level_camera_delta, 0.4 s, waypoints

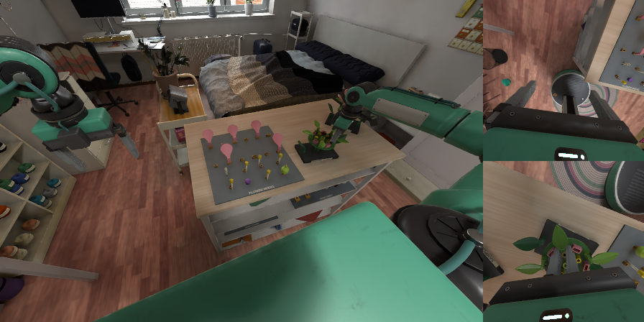R 423 485 545, 1 100 0, -68 0 -73, 10. L -330 307 265, 0 100 0, 93 0 36, 110. Base. Camera 1449, 1 76 65, 100 -1 0

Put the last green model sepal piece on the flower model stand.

R500515499500500500490 L500500500500500500500 B500500500
